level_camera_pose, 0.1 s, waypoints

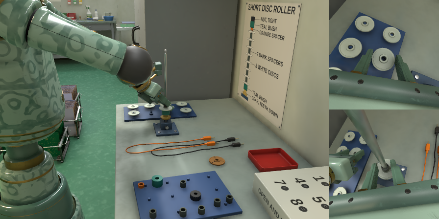R -2 379 1035, 59 69 42, 59 -1 -81, 28. L 15 452 1182, 68 69 24, 34 -1 -94, 51. Base. Camera 501, 0 37 93, 100 0 0
R500595509559569542559499419028 L504613546568569524534499406051 B500500500

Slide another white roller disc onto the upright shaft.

R499594508559569542558500419028 L503603544568569524534499406046
